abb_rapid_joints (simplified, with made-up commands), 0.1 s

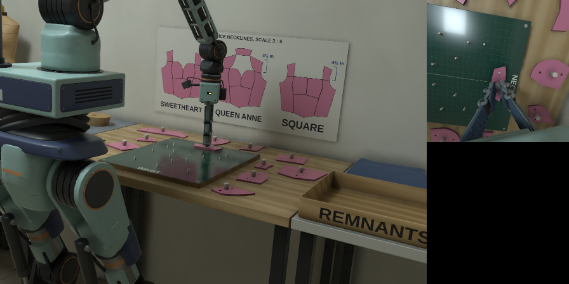R joints 0 56 -12 92 18 33 44, 555 -83 47, 0 -1 -100, 91 41 0, 12. Torso joints 394. Base. Camera -859 -854 417, 86 45 -23, 48 -87 7
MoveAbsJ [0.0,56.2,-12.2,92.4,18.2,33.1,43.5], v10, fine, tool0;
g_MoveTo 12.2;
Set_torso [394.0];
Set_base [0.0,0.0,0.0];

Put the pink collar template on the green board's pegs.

MoveAbsJ [0.1,56.2,-12.1,92.5,18.0,33.1,43.1], v20, fine, tool0;
g_MoveTo 30.4;
Set_base [-0.1,0.1,0.0];
